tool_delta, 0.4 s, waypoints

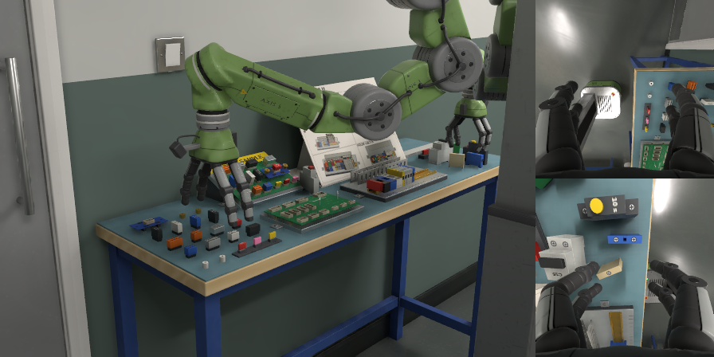R 626 466 1873, 0 100 -1, 68 0 -74, 71, tips 18 -44 147, 18 43 147, -18 44 147, -18 -44 146. L -100 381 1073, 0 100 0, -66 0 75, 126, tips 18 74 147, 18 -74 147, -18 -74 147, -18 74 147. Base. Camera 545, 0 29 96, 100 1 0

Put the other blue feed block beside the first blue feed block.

R531502511500501500501t500500500i500501500m500500500r500500500 L500500500
